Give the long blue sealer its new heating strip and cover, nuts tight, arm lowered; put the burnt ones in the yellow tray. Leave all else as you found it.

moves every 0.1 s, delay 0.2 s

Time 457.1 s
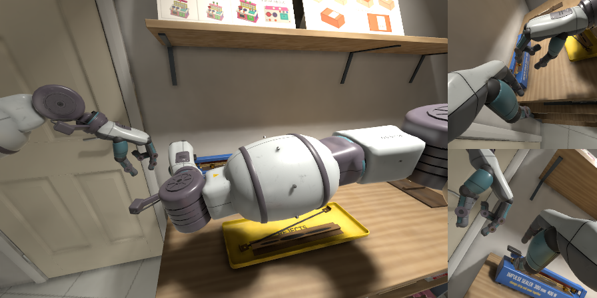C525 R464566359481568571486427567026t522526653i522591655m509554593e591525306 L431568355502600501421502439016t521468653i523416655m508446593e331539262 E514526

done
